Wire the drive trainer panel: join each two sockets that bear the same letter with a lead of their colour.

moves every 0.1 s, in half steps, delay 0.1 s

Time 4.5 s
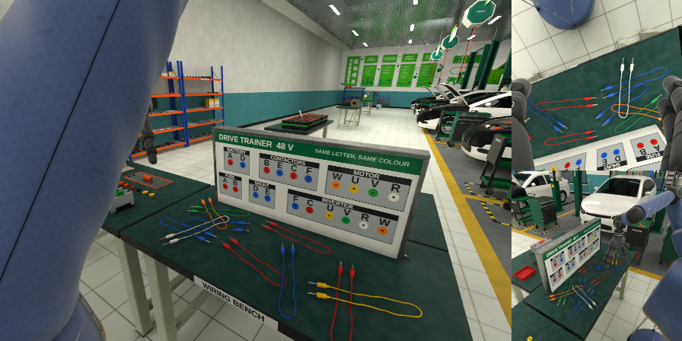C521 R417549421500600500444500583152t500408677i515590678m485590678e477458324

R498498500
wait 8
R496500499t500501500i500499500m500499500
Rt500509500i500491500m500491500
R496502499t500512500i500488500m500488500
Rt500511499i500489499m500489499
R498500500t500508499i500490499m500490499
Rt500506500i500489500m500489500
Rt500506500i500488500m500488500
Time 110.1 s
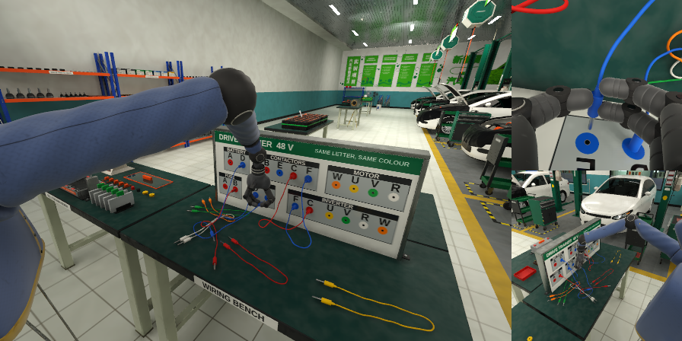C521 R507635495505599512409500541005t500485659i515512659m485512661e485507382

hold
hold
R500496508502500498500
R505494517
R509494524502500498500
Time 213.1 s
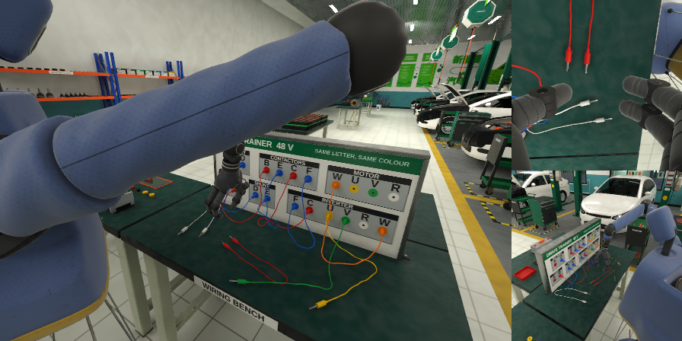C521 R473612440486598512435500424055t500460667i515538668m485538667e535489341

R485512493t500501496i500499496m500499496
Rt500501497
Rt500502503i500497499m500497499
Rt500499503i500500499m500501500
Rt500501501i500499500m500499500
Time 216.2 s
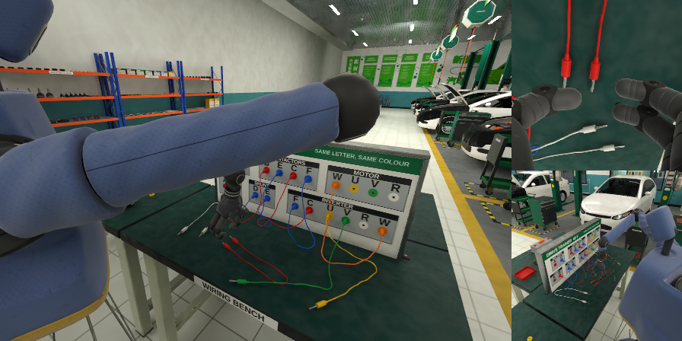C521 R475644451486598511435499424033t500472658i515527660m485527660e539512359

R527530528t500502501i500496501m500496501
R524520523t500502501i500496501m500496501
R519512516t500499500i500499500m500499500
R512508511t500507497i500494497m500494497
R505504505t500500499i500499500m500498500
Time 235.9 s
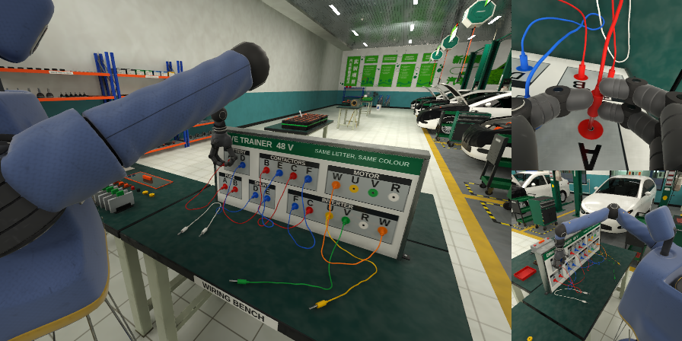C521 R461598530505599512409499542005t500485659i515512659m485512661e494489419

R512496521t500516490i500488494m500484491
R514496521i500489495m500485492
R512498521t500517489i500488494m500483491
R514496523t500519487i500486492m500482489
R514496523t500520487i500485492m500481489
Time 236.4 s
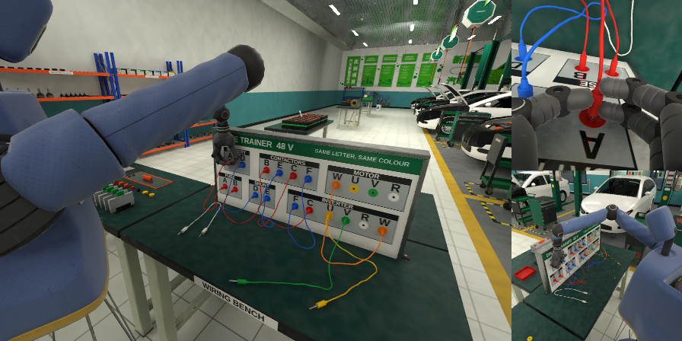C521 R464598535505599511409500542005t500485659i515512659m485512661e491491423

R512496521
R513496519
hold
hold
R511496516
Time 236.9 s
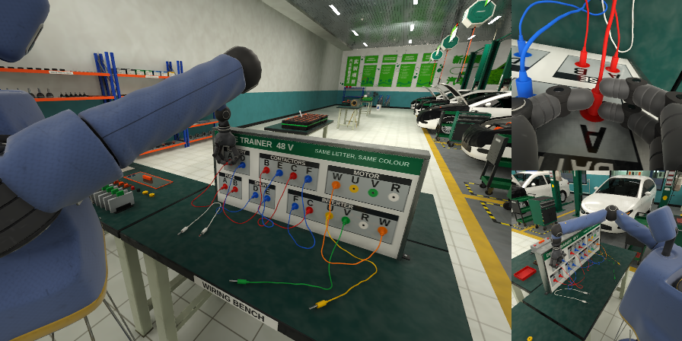C521 R465598537505599511409500542004t500485659i515512659m485512661e490492424

hold
hold
hold
hold
hold
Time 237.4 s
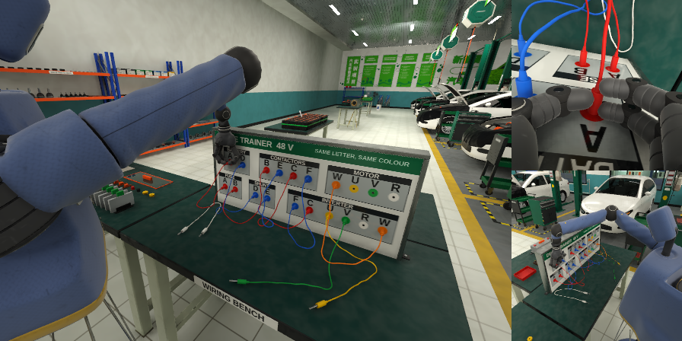C521 R465598537505599511409500542004t500485659i515512659m485512661e490492424

R505496507t500520486e498496500
R500496500500500500500t500515490i500490495m500486492e503494494
R500496498t500502497i500501499m500499497e503498496
R498494498t500492501i500510501m500509499e500498498
R495490493t500490501i500511501m500510499
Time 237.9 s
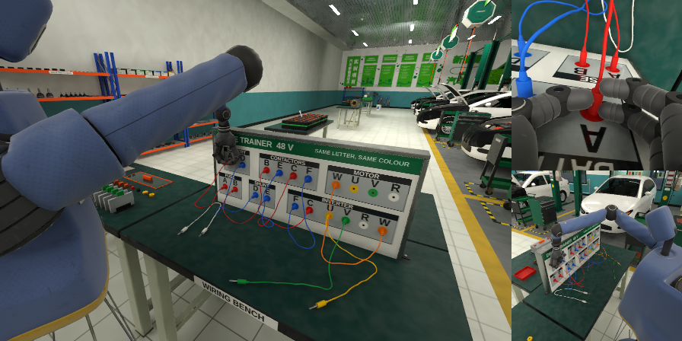C521 R465598537505599511409500542005t500485659i515512659m485513661e490491423

R489484484t500491500i500510501m500510500
R481474472t500496499i500504500
R475468462500498500500t500500499i500501500m500501500
R467460449500484500500
R464456436500468500500i500499500
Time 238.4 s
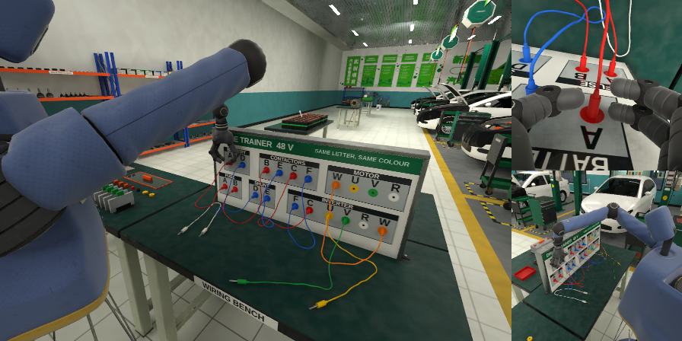C521 R462593532505599512409500541026t500475658i515523660m485524660e492487419

R461460427500444502500e529458445
R464470426500424502500e530460441
R467482428500414502500e530468441
R469490431500410502500e529474445
R469498431500408502500e526480450
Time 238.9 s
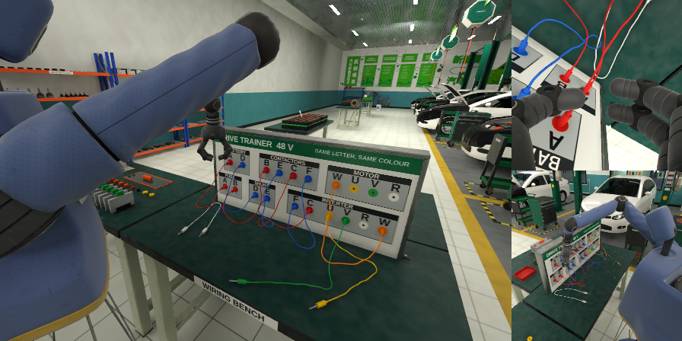C521 R452585511497599514402500479024t500476658i515522660m485523660e501474401

R469502431502408502500e523482456
R471510431502408502500e518484461
R473512431500410502500e512484468
R474518434500410502500e507486475
R476522434500410502500e502484482
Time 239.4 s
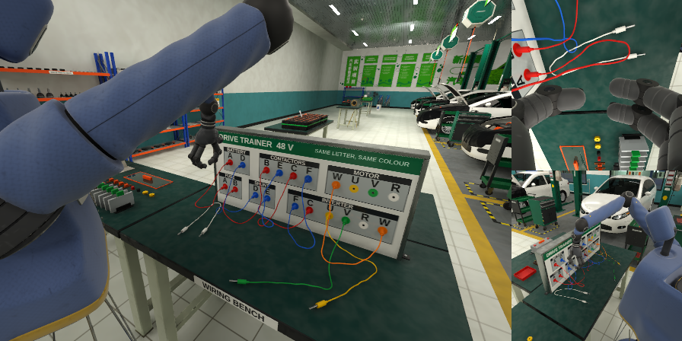C521 R445587494488599509445501417024t500476658i515522660m485523660e505469392

R476526434500410502500e496484489
R478530437500410502500e489482496
R479534439498410502500e481482504
R481538441498410502500e475482513
R482542446498410502500e472482519
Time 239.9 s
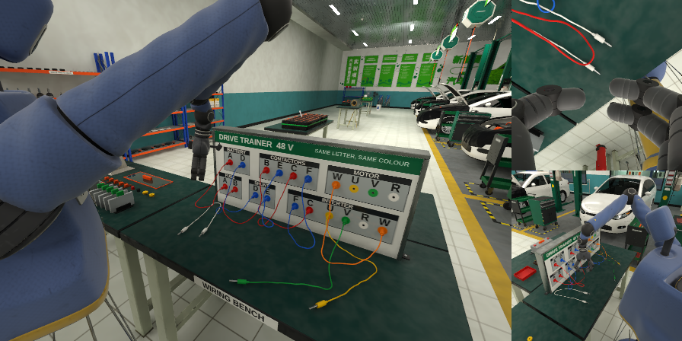C521 R440596474485599495535500406024t500476658i515522660m485523660e500462390

R484548448500410502500e466484526
R485554450500412502500e463488533
R487560451498416500500e462494539
R489580451498428500500e472514548
R492598458498446500500e485536554
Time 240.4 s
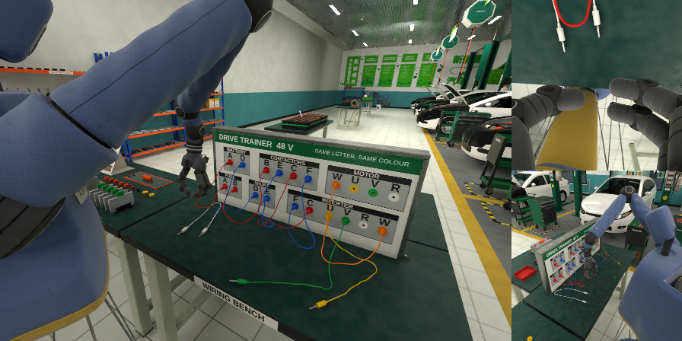C521 R437609461492598484590500455024t500476658i515522660m485523660e492459397

R500610478500470500500e501560559
R509612504500490500500e509576559
R514600531e507580558
R516584552e504576554
R516562562e519582538
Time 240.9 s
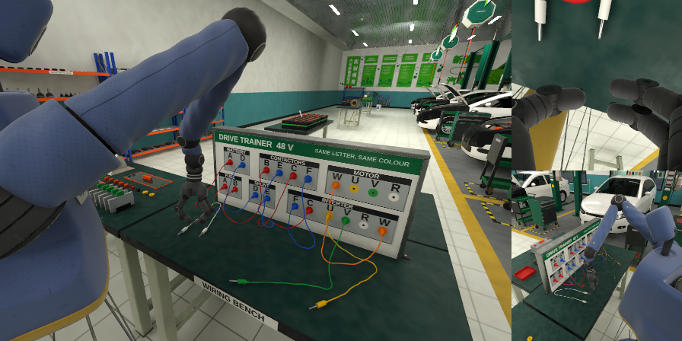C521 R438638458496598481598501480024t500476658i515522660m485523660e491475412

R516542564e536592523
R519528561e531580516
R516520554e511552518
R509512538
R503504527
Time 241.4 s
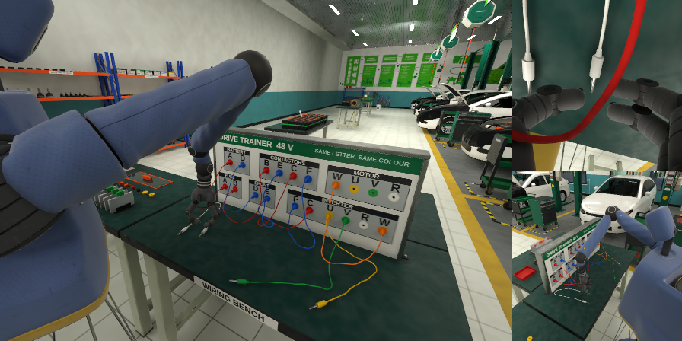C521 R444651475495598481598501480024t500476658i515522660m485523660e495495421

R501502515
hold
hold
hold
R498506502500498500500e506516501
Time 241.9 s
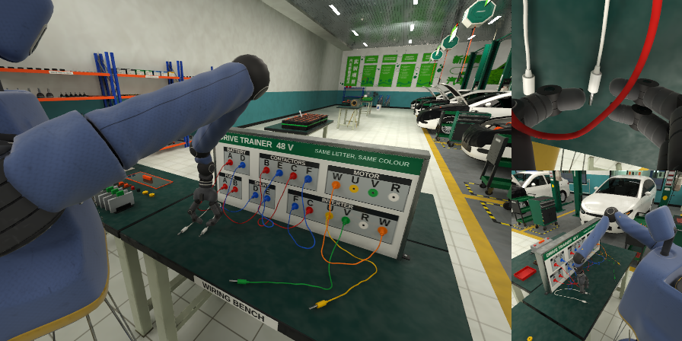C521 R444651478496598482598500480024t500476658i515522660m485523660e495496422

R497516504500496498500e514534503
R499524504e520546502
R499526504e513542505
R498526500
R496522499t500504500i500496500m500496500
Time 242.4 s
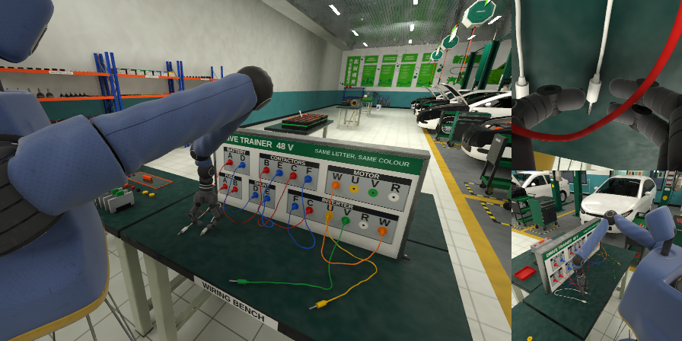C521 R445657479497598482598500482024t500476658i515522660m485523660e497505423

R496518499502498500500m500495500
R498514500t500504500i500495500m500495500
R500510500t500503500i500495500m500495500e506520501
R498508500t500503500i500495500m500495500e513528498
Rt500503500i500496501m500495500e515532497
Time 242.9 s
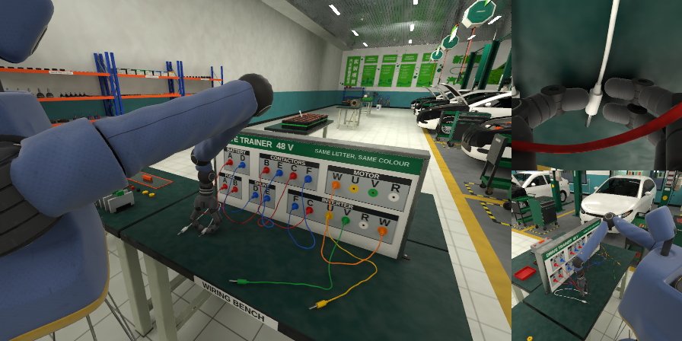C521 R445661479497598483598500482012t500481659i515516659m485517660e499510423

Rt500504500i500497502m500495500e513530496
R498504500t500499500i500502502m500499500
Rt500507496i500496499m500494497
R496504499498500500500t500514491i500490496m500488493
Rt500520487i500486493m500484490
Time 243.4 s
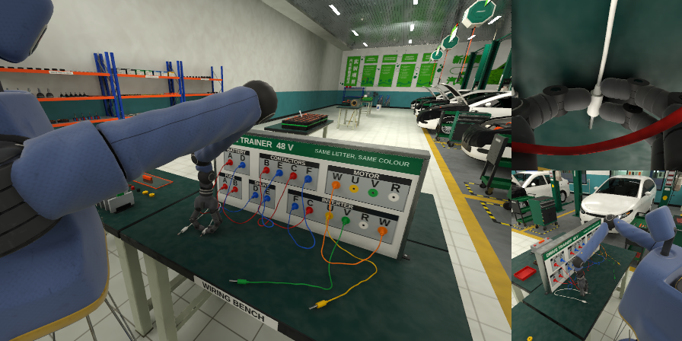C521 R445662479497599483598500482008t500483658i515513658m485513660e501512422

Rt500518489m500484491
R498494500500500500500
R498484498502500500500t500518488
R498474498t500517489i500487494
R497464495t500514492i500490496m500487494
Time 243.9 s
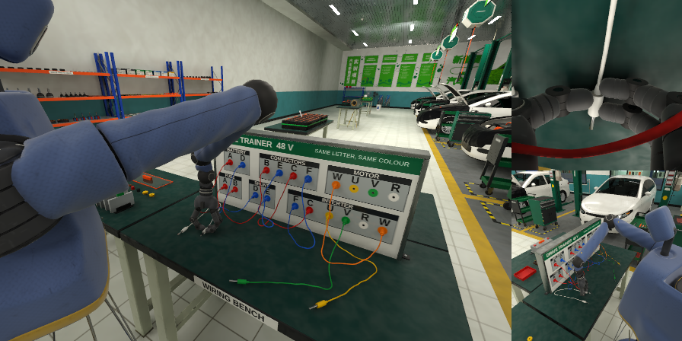C521 R445661479497599484598500482005t500485658i515512658m485513660e501511422

R494454489t500513492
R492446478
R488438455t500514492
R486434428
R491440402t500515491i500489495m500486493
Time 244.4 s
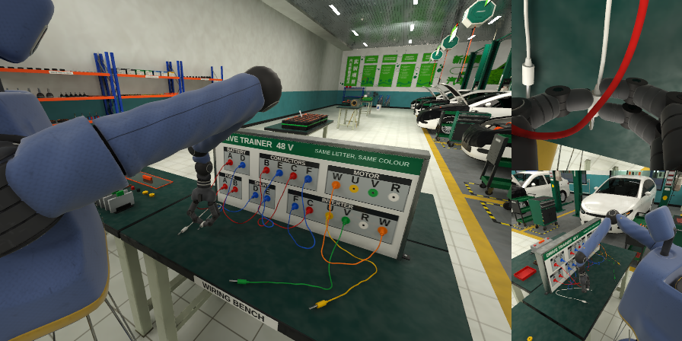C521 R443648473497599484598500482005t500485658i515512659m485513660e504502416

R502448384t500517490i500487494m500485492
R514456376t500519488i500486492m500483490
R526462379t500520487i500485492m500482490e549464408
R540462381e549462396
R551458388498506502500e550462379
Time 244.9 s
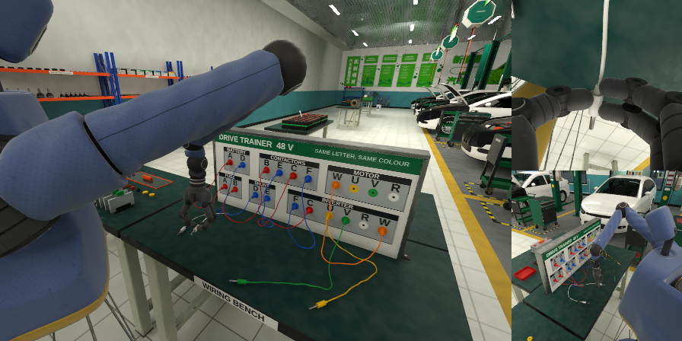C521 R446635443497599485598500482004t500485659i515511659m485513661e516490394

R557454395498516502500
R565450399496528499500
R567450409496542499500
R567450419498552500500e536482336
R564448425498558500500e522482335
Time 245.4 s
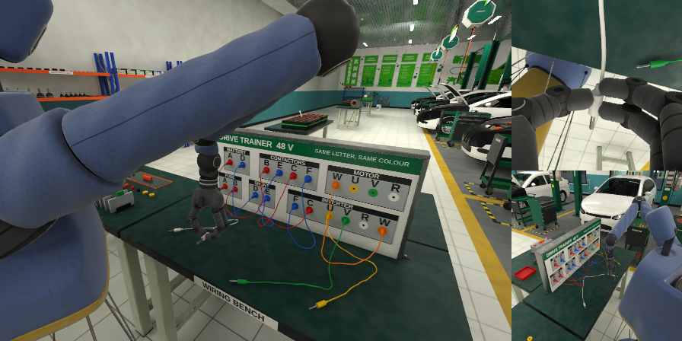C521 R463622415494599486593500463004t500485659i515511659m485513661e529481356

R563446431498562500500e514488334
R564444435498566500500e507496332
R570442436498568500500e497500330
R574442437498568500500e485506336
R577440440498570500500e478510343
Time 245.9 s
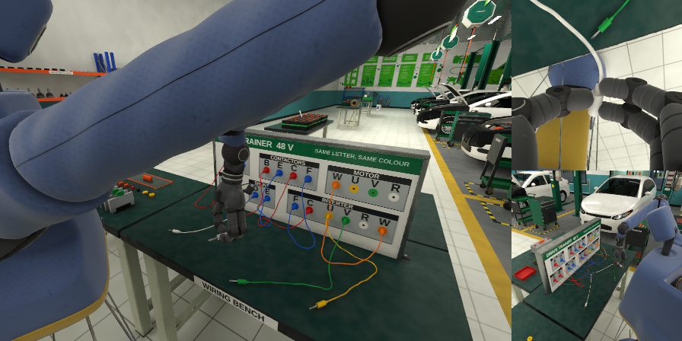C521 R481608396486599492556501417004t500485659i515511659m485513661e531478310

R581442443498572500500e472518354
R586444446498572498500e469522369
R591448451496570497500e471526386
R595452453496570497500e472526403
R600458460496570497500e477528420
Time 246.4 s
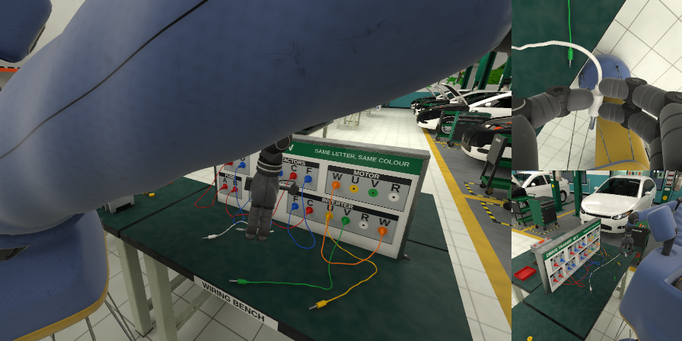C521 R505593380484599503491501400004t500485659i515511659m485513661e523483271

R603462463498572498500e480530437
R606470470496572497500e485524452
R611476477496572497500e491518472
R613484488496572497500e500514488
R615492498496570497500e508510502
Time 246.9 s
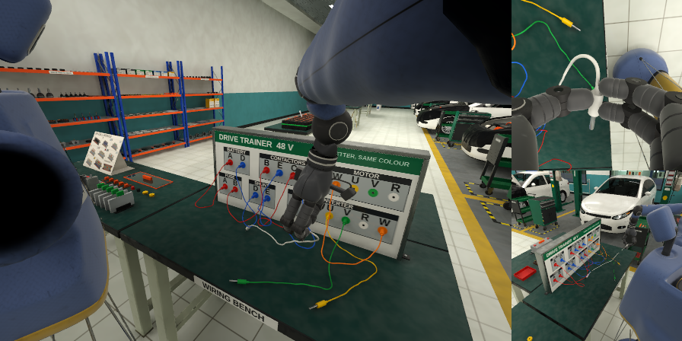C521 R537583370489599512426500433004t500485659i515511659m485513661e518491255

R611506514496570497500e518506524
R608518531496572497500e526506542
R598532550497572495500e533506560
R585544566497570495500e539510571
R574554578499566496500e543514582
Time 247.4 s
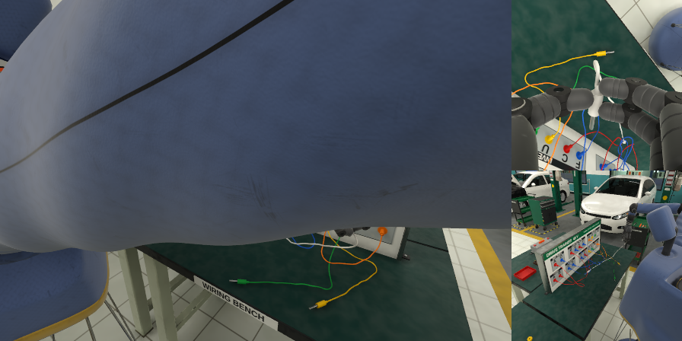C521 R564587376497599514401498487004t500485659i515511659m485513661e523491264

R565562586499558496500e545518592
R558568589499546496500e544526598
R553574594501532496500e543532604
R549580593501518496500e539538603
R545582592e536544605
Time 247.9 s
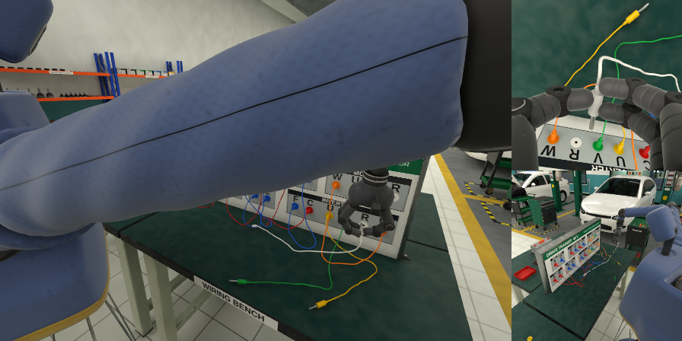C521 R582605398504599512406499535004t500485659i515511659m485513661e535496289

R542580588e531546602
R539574583e526546597
R534562574e519544587
R530550567e514540582
R526540562e510536575
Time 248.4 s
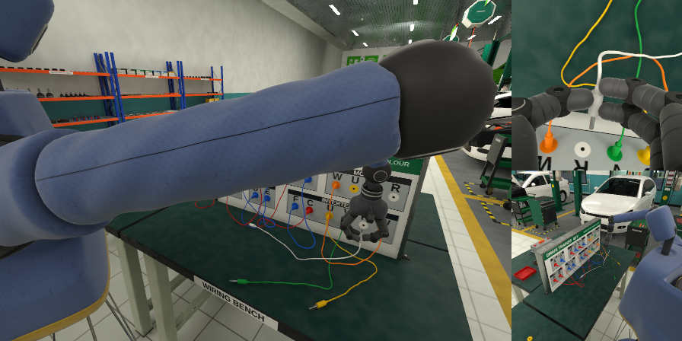C521 R595627421504599512408499539004t500485659i515511659m485513661e543507320

R523530558
R521522551
R518516542
R516510534t500518488i500486492m500483490
R509506524t500515490i500489494m500485492
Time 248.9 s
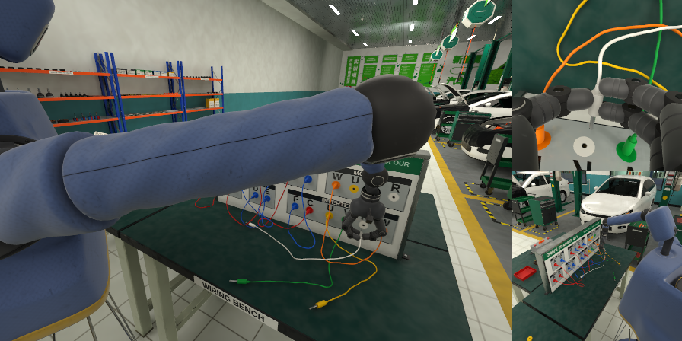C521 R602634433505599512408500538004t500485659i515511659m485513661e543512332

R504504513t500515491m500486493
R501500506
hold
R496496501
hold
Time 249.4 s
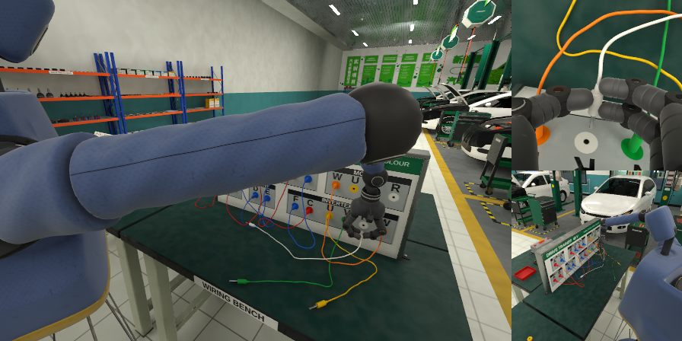C521 R604635437505599512407500538005t500485659i515511659m485513661e543514337

hold
hold
R496494501
hold
hold
hold
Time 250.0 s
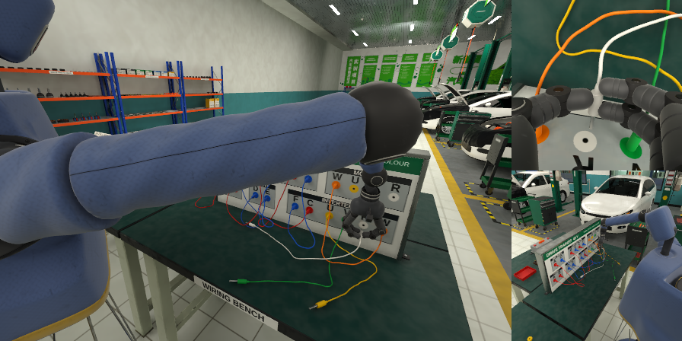C521 R604635437505599513407500538005t500485659i515511659m485513661e543514336

R493494493
R485490481
R476482465
R467478449e501486445
R458472433t500516490m500485492e498480428
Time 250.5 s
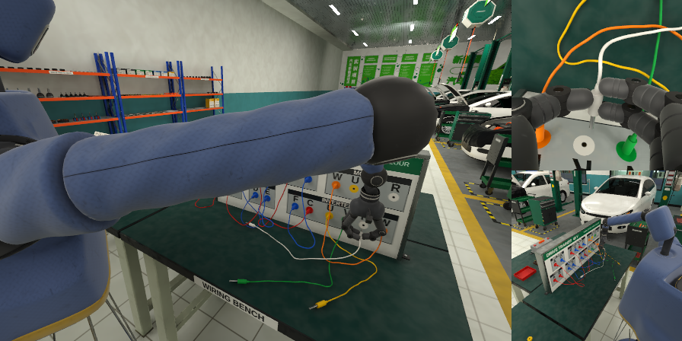C521 R600633431506599513407500538005t500485659i515511659m485513661e543512330

R451464419e493478409
R443462405t500518489i500487493m500484491e488478394
R442460399t500519487i500485492m500482490
R443460395t500520486i500485491m500482489
R444462393
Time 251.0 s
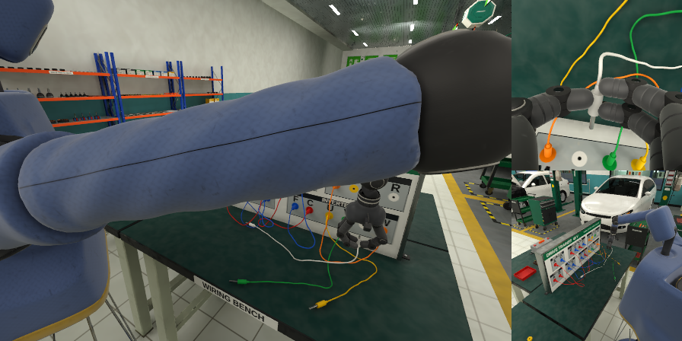C521 R586623404507599513407501538004t500485659i515511659m485513661e539504296

R444464391e469496386
R448464392e465498389
R450460392e460502390
R450456390e455506389
R455444397499500504500e453508399
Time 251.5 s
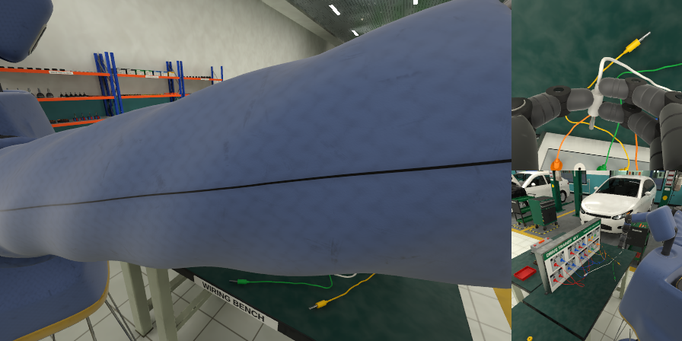C521 R573614377507599513407501538004t500485659i515511659m485513661e531503270

R459430406e451510407
R465414418e453504419
R471404431e459498439
R479410453e471490462
R485422473
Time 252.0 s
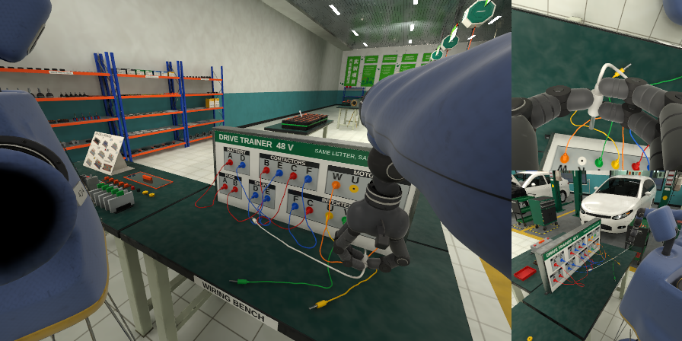C521 R564592353506599514408500538004t500485659i515511659m485513661e515504242

R485430481e486484489
R485428485e479462492
R481420492e474440499
R478412498t500519487i500486492m500482490e473432503
R475410503t500517489i500488493m500484491e472430507
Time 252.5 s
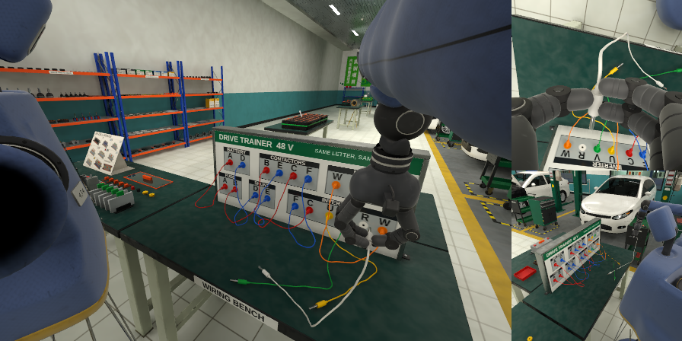C521 R560572349505599513408500538004t500485659i515511659m485513661e509493240

R476410509t500515491i500489495m500486493e471430511
R477420512t500516490i500488494m500485492e475438513
R479430512t500515490i500489494m500486492e479448514
R484446511t500515491e484462511
R488464508e491478506
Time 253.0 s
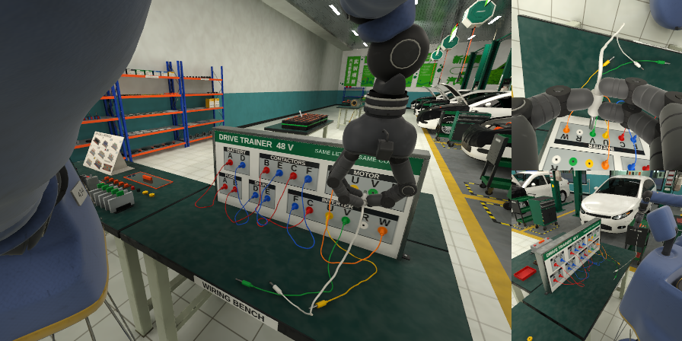C521 R554552352505599513408500538005t500485659i515511660m485513661e502476243

R493480505e496492501
hold
hold
hold
R496496501
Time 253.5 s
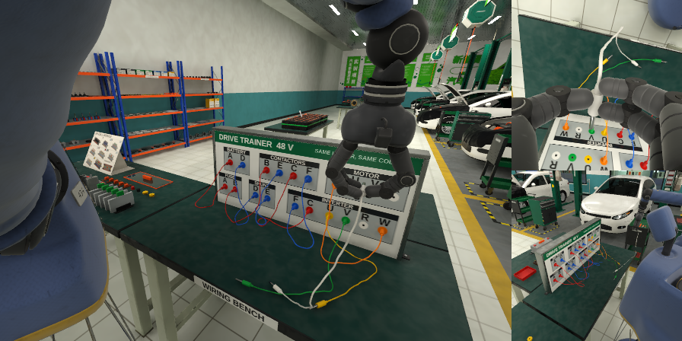C521 R554550352505599513408500538005t500485659i515511660m485513661e501474244

hold
hold
hold
hold
hold
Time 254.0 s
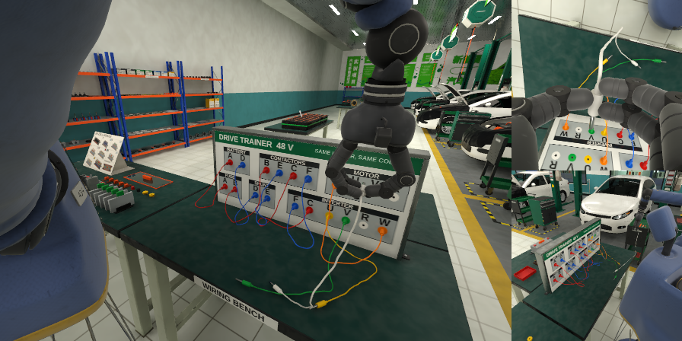C521 R554550352505599513408500538005t500485659i515511660m485513661e501474244

hold
hold
R496492509
R498486520
R502478539
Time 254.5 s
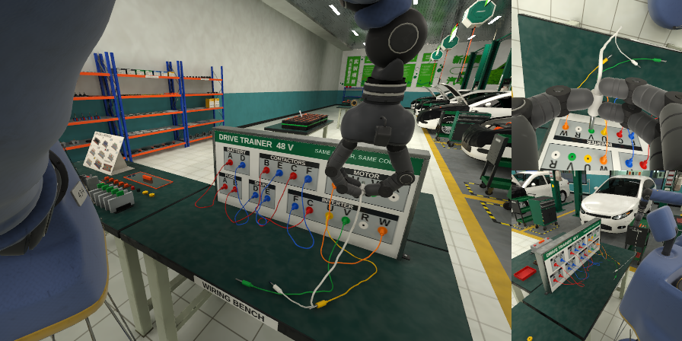C521 R554549354505599513408500538005t500485659i515511660m485513661e502473246

R505470558
R507462579
R510454596e514448582
R514454605e514446594
R517454611t500517489i500487493m500484491e517454599
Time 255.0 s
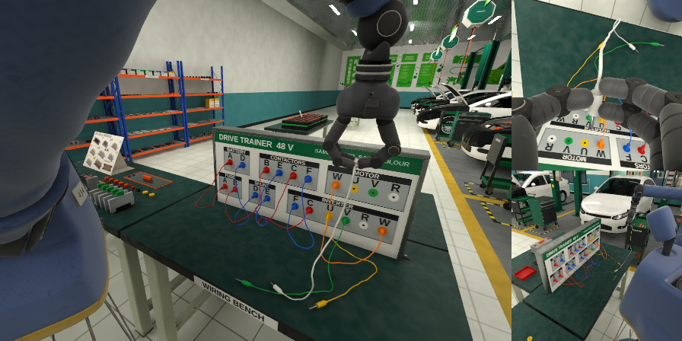C521 R557540376505599512408500538005t500485659i515511660m485513661e505459267

R520458614t500519488i500486492m500483490e520462606
R525466613t500520486i500484491m500481489e520468608
R525474609e518478605
R528480605e516486603
R526484597
